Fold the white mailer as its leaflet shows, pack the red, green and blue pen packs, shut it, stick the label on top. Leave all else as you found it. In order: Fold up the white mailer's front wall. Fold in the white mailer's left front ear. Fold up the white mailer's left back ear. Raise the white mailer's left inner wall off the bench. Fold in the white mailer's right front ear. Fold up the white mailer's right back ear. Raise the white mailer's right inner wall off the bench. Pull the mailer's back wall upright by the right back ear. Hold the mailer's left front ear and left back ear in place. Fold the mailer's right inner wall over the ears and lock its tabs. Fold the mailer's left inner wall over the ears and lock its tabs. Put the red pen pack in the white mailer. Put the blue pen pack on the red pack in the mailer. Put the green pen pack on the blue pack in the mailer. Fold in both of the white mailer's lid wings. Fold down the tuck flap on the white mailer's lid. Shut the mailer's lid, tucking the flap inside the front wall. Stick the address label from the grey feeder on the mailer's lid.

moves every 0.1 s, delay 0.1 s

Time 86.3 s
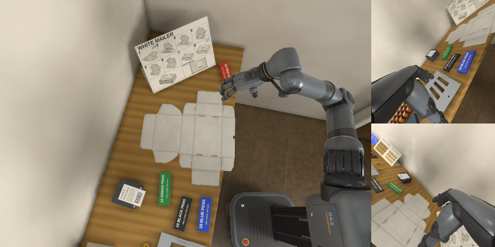C571 R548711350499600500400499500096t517487622i529606624m506607625r482607621e643718345 L532785181489599499582508443096t517513622i529394623m506393625r482393621e616721102

L514509496501494492500
L506503498500498496500
hold
L499500500500500500500
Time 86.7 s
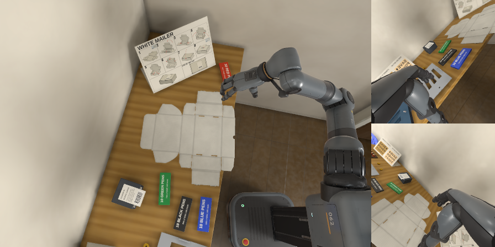C571 R548711350499600500400499500096t517487622i529606624m506607625r482607621e643718345 L538788179500600500587500450096t517513622i529394623m506393625r482393621e618720102

hold
hold
R499501500
R497503498
R493507496
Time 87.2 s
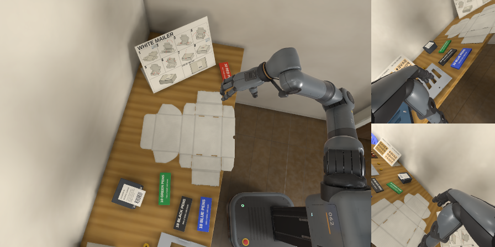C571 R548712350499600500400499500096t517487622i529606624m506607625r482607621e643718345 L538788179500600500587500450096t517513622i529394623m506393625r482393621e618720102

R488511494500500499500
R484515492e492501502
R480519489e490504501
R478523486501499499500e489505501
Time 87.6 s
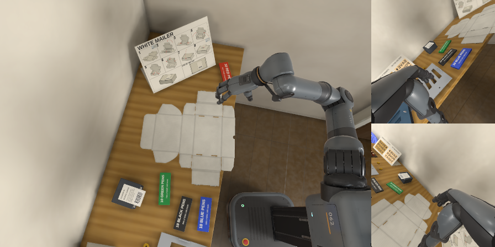C571 R544716347500600500400500500096t517487622i529606623m506607625r482607621e642718345 L538788179500600500587500450096t517513622i529394623m506393625r482393621e618720102

R476527482e489503502
R475530478501499500500e488503502
R475533475502498500500e489503502
R476535471502496500500e486504501
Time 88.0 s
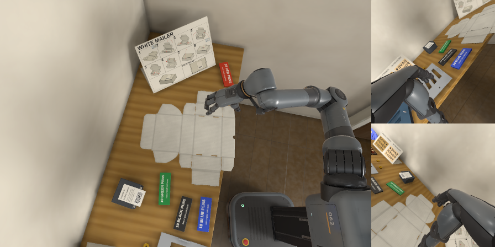C571 R533728340502600501400502499096t517487622i529606623m506607625r482607621e637720346 L538788179500600500587500450096t517513622i529394623m506393625r482393621e618720102

R477537467502495500500e486505501
R480538463502495501500
R484540459502494501500
R488540457501493501500
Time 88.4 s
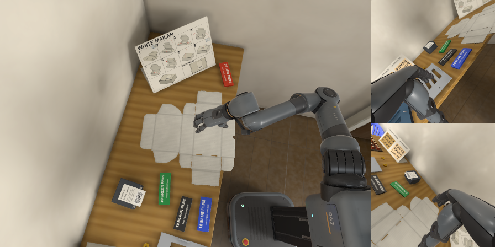C571 R523744326502600505400503492096t517487622i529606623m506607625r482607621e630721347 L538788179500600500587500450096t517513622i529394623m506393625r482393621e618720102

R493539455500492501500e488504500
R498538454500491502500e489502500
R503537454500490502500e491502500
R508535455499490501500e491501500
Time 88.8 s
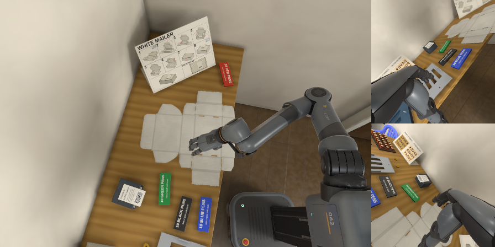C571 R520761307501600507402502481096t517487622i529606623m506607625r482607621e624722348 L538788179500600500587500450096t517513622i529394623m506393625r482393621e618720102

R512533456499490501500e491500501
R516530459498490501500e493500500
R519527462497490500500e494499500
R520523466497491500500e494497501
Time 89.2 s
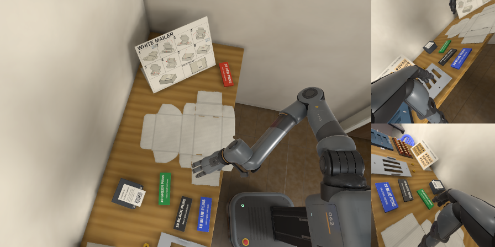C571 R524775288499600506406501466096t517487622i529606623m506607625r482607621e620722348 L538788179500600500587500450096t517513622i529394623m506393625r482393621e618720102

R520520470497492499500e495499501
R519516475498493499500e495500500
R517514480498494499500e497498501
R514510484498495499500e497498501
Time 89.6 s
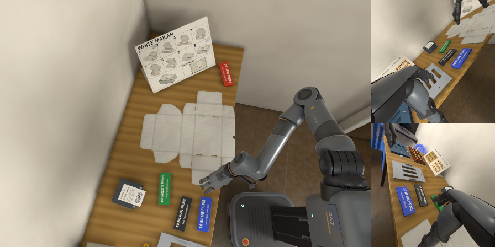C571 R533784275499600503411501455096t517487622i529606623m506607625r482607621e618722348 L538788179500600500587500450096t517513622i529394623m506393625r482393621e618720102

R511507488498496499500e498498501
R507504493e499499501
R503502497
hold
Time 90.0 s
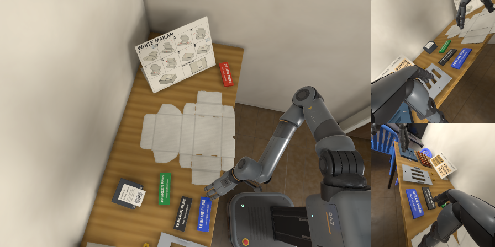C571 R538788270500600500413500450096t517487622i529606623m506607625r482607621e617721348 L538788179500600500587500450096t517513622i529394623m506393625r482393621e618720102

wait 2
B500500498
B499500492
B498500483
B496500474
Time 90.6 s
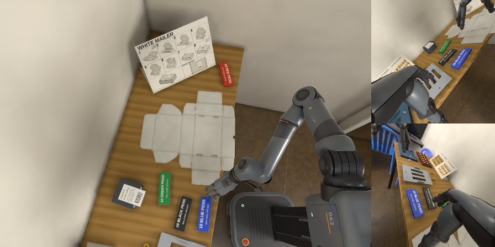C571 R538788270500600500413500450096t517487622i529606623m506607625r482607621e618722348 L538788180500600500586500450096t517513622i529394623m506393625r482393621e617720102

R501500501 L501499501 B495500466
B495500460
R501500501 L500500501 B494500454
B493500448
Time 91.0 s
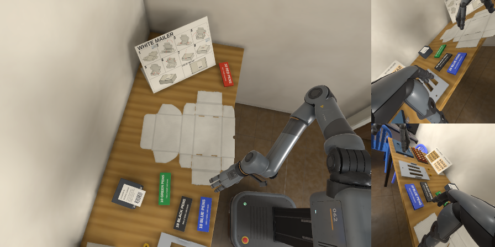C571 R545788279500600500409500459096t517487622i529606623m506607625r482607621e632722349 L536788189500600500581500442096t517513622i529394623m506393625r482393621e608720104

B492500441
B492501436
L501499501 B491501431
R501499501 B490501427
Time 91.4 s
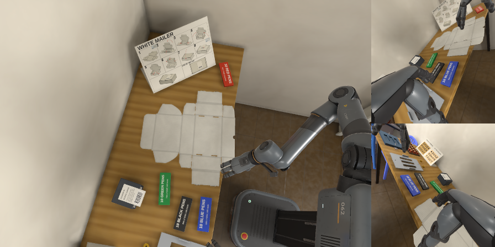C571 R558788294500600500403500475096t517487622i529606623m506607625r482607621e656721348 L534788207500600500570500429096t517513622i529394623m506393625r482393621e590720110

B489501423
B489501420
B489501418
B489501417
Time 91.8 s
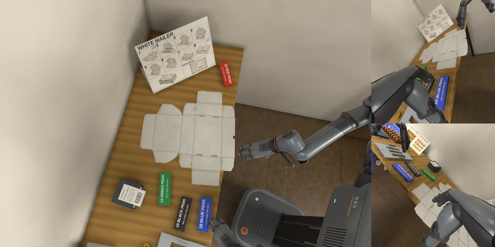C571 R581788309500600500400500498096t517487622i529606623m506607625r482607621e688721339 L537788230500600500552500415096t517513622i529394623m506393625r482393621e570720123

B489501416
L500500500 B489501416
B489501417
B489501419
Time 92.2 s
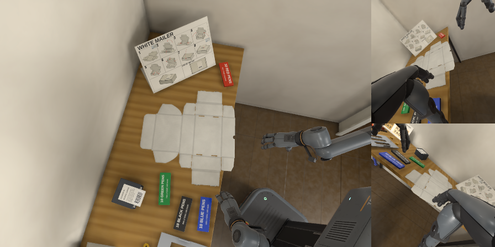C571 R608788319500600500403500523096t517487622i529606623m506607625r482607621e720721322 L546788254500600500529500404096t517513622i529394623m506393625r482393621e551721142

B489501421
B490501423
B490501427
B491501432
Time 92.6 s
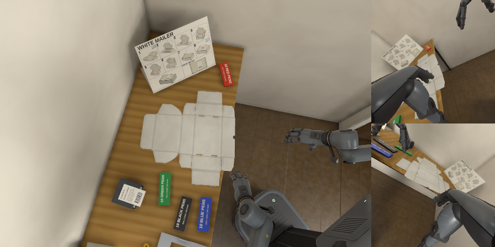C571 R636788322500600500411500546096t517487622i529606623m506607625r482607621e745721298 L561788274500600500505500400096t517513622i529394623m506393625r482393621e539721164

B491501438
B492501443
B493501448
B494501455
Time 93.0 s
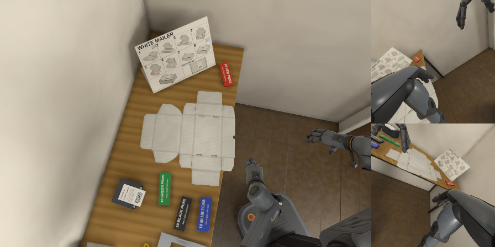C571 R659788320500600500422500562096t517487622i529606623m506607625r482607621e761721275 L575788287500600500486500401096t517513622i529394623m506393625r482393621e532721184

R499501500 L499500500 B495501462
B496501469
R499500500 B497501476
B498501484
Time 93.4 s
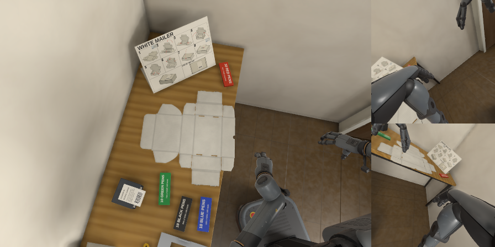C571 R672788316500600500430500571096t517487622i529606623m506607625r482607621e768721259 L585788293500600500474500403096t517513622i529394623m506393625r482393621e530720196

R499499500 L499500499 B499501491
B502501497
B508501499
B516500497
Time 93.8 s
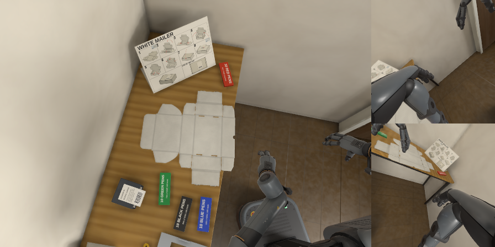C571 R676788315500600500432500573096t517487622i529606623m506607625r482607621e770721255 L588788295500600500471500404096t517513622i529394623m506393625r482393621e530720200

B525500493
B533500490
B541500488
B548499486
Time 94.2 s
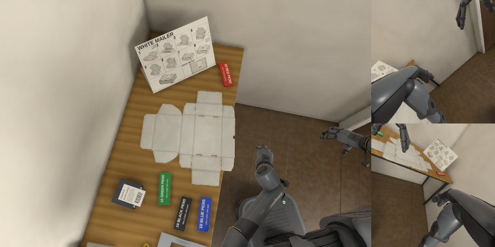C571 R674787324500600500432500573096t517487622i529606623m506607625r482607621e768721265 L586788304500600500471500404096t517513622i529394623m506393625r482393621e528720209

B554499485
B559499486
B563499487
B566499485
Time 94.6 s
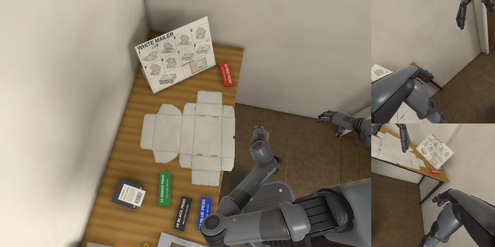C571 R672788346500600500434500576096t517487622i529606623m506607625r482607621e764721283 L584788329500600500468500405096t517513622i529394623m506393625r482393621e523720236

B569498485
B570498486
B570498487
B570498489
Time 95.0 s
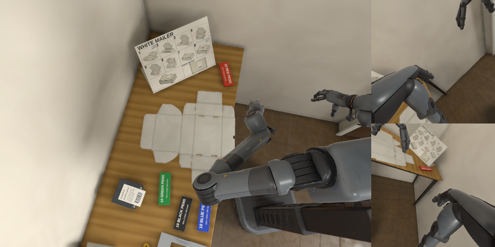C571 R671788374500600500438500578096t517487622i529606623m506607625r482607621e761721308 L582788361500600500464500407096t517513622i529394623m506393625r482393621e517720270

R500500500 B567498489
B564499491
B560499492
B555499492
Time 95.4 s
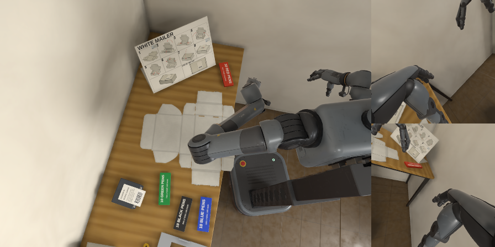C571 R671788403500600500441500580096t517487622i529606623m506607625r482607621e758721333 L582788392500600500460500408096t517513622i529394623m506393625r482393621e513720304

B548499491
B542499494
B535499496
B527499497
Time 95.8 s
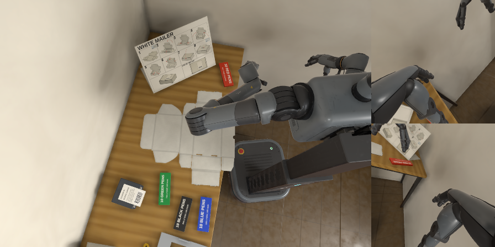C571 R671788424500600500443501582096t517487622i529606623m506607625r482607621e757721351 L582788416500600500458500409096t517513622i529394623m506393625r482393621e511720329

B518499499
B509499500
B502499502
B500499507
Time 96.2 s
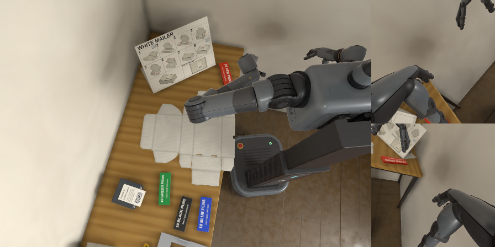C571 R671788432500600499443501582096t517487622i529606623m506607625r482607621e756721359 L582788425500600500457500410096t517513622i529394623m506393625r482393621e511720338

B500499514
B500499523
R499501502 B500499531
B500499538
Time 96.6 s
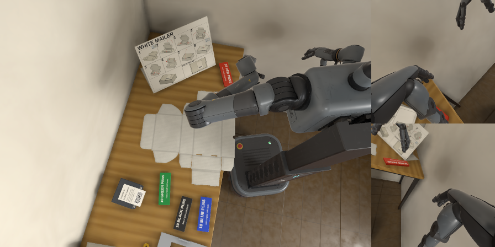C571 R668788433500600500440500580096t517487622i529606623m506607625r482607621e755721363 L578788422500600500461500408096t517513622i529394623m506393625r482393621e510720333

L499500499 B500499545
R499499499 B500499552
B500499557
R499500500500499500500 L499500500 B500499563
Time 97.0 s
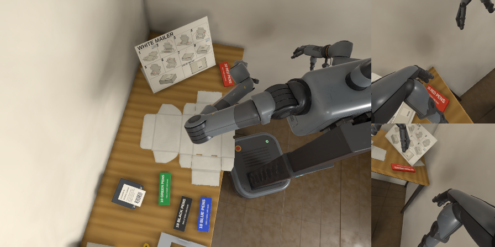C571 R654788436500600500430500571096t517487622i529606623m506607625r482607621e749722379 L567788413500600500473500404096t517513622i529394623m506393625r482393621e511720317

B500499568
B501499573
L500500499 B501499576
B501499580
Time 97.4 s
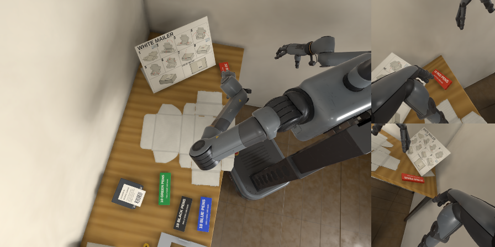C571 R632788438500600500417500555096t517487622i529606623m506607625r482607621e738722401 L551788398500600500493500400096t517513622i529394623m506393625r482393621e517720292

B500499583
B500499584
B501499584
B501499584
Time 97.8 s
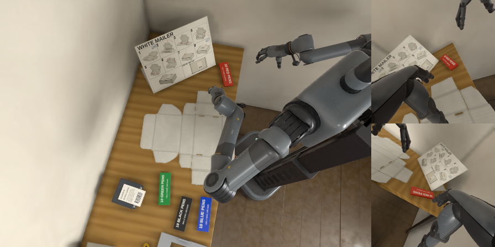C571 R606788434500600500406500533096t517487622i529606623m506607625r482607621e718722424 L538788375500600500518500402096t517513622i529394623m506393625r482393621e530720264

B501499584
B501499582
B501499579
B501499577
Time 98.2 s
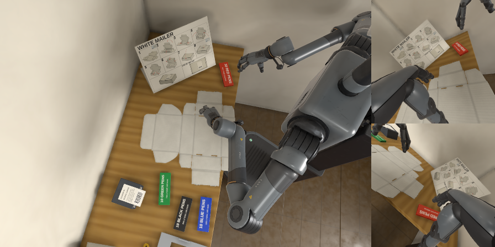C571 R582788423500600500400500509096t517487622i529606623m506607625r482607621e692722441 L530788350500600500542500409096t517513622i529394623m506393625r482393621e549720240

B501499574
B501499569
B501499564
B501499557
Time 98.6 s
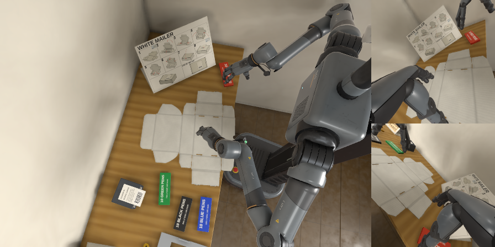C571 R562788409500600500401500487096t517487622i529606623m506607625r482607621e666722451 L528788325500600500561500421096t517513622i529394623m506393625r482393621e572720223

B501499552
B501499545
B501499538
R500500501 L500500501 B501499531
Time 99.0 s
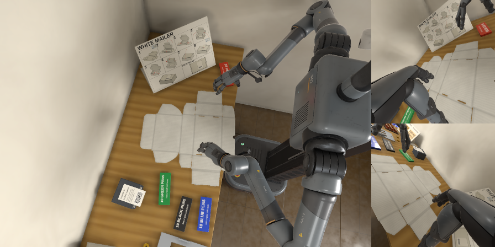C571 R551788396500600500404500471096t517487622i529606623m506607625r482607621e646722454 L530788308500600500573500431096t517513622i529394623m506393625r482393621e590720214

B501499524
R501500501 B501498516
R501500501500501500500 L500500501 B501498508
hold
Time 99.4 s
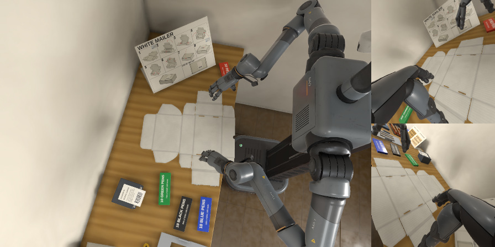C571 R546788390500600500407500464096t517487622i529606623m506607625r482607621e637721455 L532788301500600500578500437096t517513622i529394623m506393625r482393621e599720211

hold
hold
B500500500
Lm500508500r500502501
Lm500530495r502525501
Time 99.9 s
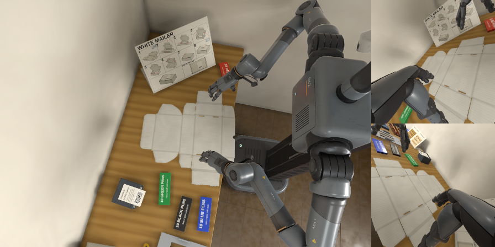C571 R546788389500600500407500464096t517487622i529606623m506607625r482607621e636722455 L532788300500600500578500437096t517513622i529394623m506393625r482393621e599720211

Li500501500m500553475r505555485
Lm500551455r504559459
Lm500530458r502536450
Lm500509476r500513466
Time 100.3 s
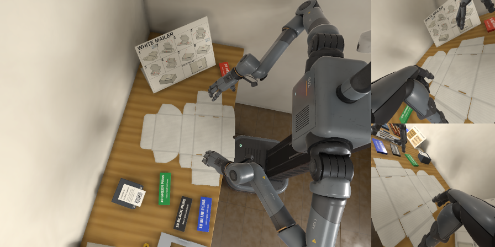C571 R546788389500600500407500464096t517487622i529606623m506607625r482607621e636722455 L532788300500600500578500437075t517513622i529395624m506447600r487448605e599720211

hold
Lm500500498r500501494
Lr500500495
Rm500492500r500498500
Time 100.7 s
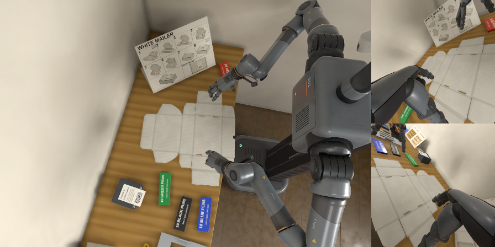C571 R546788389500600500407500464096t517487622i529606623m506607625r482607621e636722455 L532788300500600500578500437071t517513622i529395624m506456575r487460569e599720211

Rm500470495r502475501
Ri500499500m500447475r505446485
Rm500449455r504442459
Rm500470458r502462447
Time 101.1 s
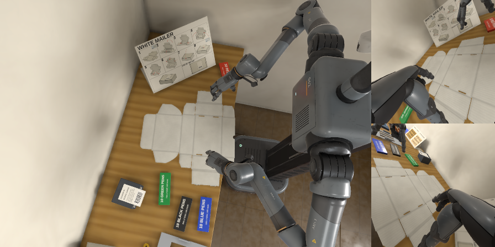C571 R546788389500600500407500464086t517487622i529605624m506573617r485578620e637722455 L532788300500600500578500437071t517513622i529395624m506456575r487460567e599720211

Rr500487466
hold
Rm500500498r500500495
R497503497500498500500t500503501i499493501 L503502503501500501500t500497501i499508502
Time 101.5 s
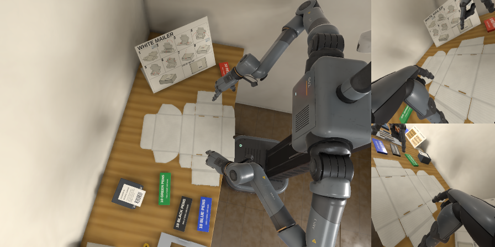C571 R546788389500600500407500464071t517487622i529605624m506544576r487540571e637722455 L532788300500600500578500437071t517513622i529395624m506456575r487460567e599720211

R487512487500488500500t500505501 L514512513503500504500t500492502i499514502
R477522476500479500500t500505501 L524522523506500507500t500488501i499515498
R472526471500475500500t500503501 L529526527507501509500t500490501i499511495
R471526471499474500500t500503500 L530527528507501510500t500490497i500510488
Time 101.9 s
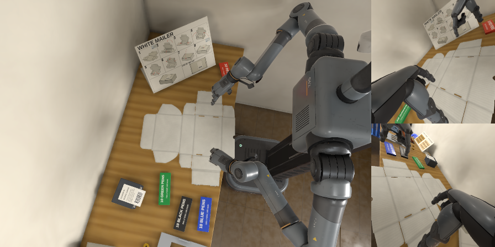C571 R541793384500600501414500449063t517492623i528598625m506544575r487540567e628726454 L537793306495600505578507438056t517505624i528409625m506456575r487460567e606728214

R471525471499474500500 L530527528508500509500t500489492i499511487
R472525471499474500500t500502500 L530526527508500509500t500488486i500504493
R472526471499475500500 L529526527507501510500t500490487i500503495
R474523475500477501500 L527524525507501509500t500496500i500503498m500500499
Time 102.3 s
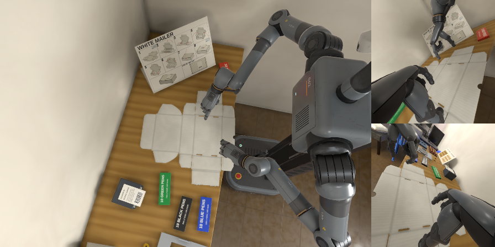C571 R528804371501600500440500420060t517495623i528598625m506544575r487540567e605730448 L550804318481597516575525439034t517490616i527422611m506456575r487460567e630742227

R484513485500486501500 L516514515t500490502i499513494m500500497r500499498
Lt500499498i500501499m500501500r500499500
L500500500t501491493i500505498m500500499r500500499
Lt500503495i501494502m500500501r500500501
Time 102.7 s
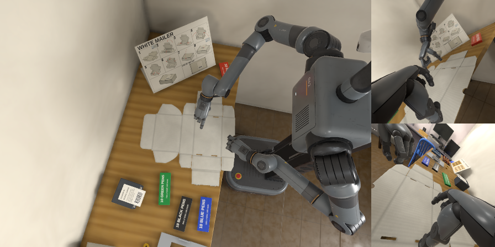C571 R521811364500600500458500409060t517495623i528598625m506544575r487540567e591731442 L557811325474594522572534440021t517481613i526430607m506456574r487460566e645745240

R500502499500500500500 L501503501501500501500m500500501
R499511496500498500500 L503514506502500503500
R498521493500497500500 L506525512504500505500
R499528495 L508531515504500505500i500499500
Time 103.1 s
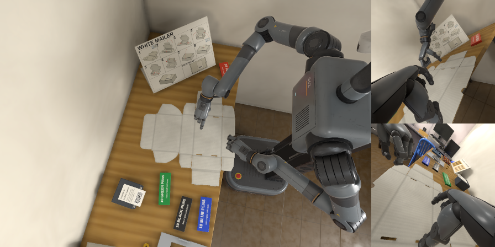C571 R520813364500600500459500409060t517495623i528598625m506544575r487540567e591732441 L558814326472593523572536440026t517483608i527424609m506456575r487460566e649746245

R500531499500499500500 L508529514504500505500
R500524500 L505517508
R500515500
R500512499
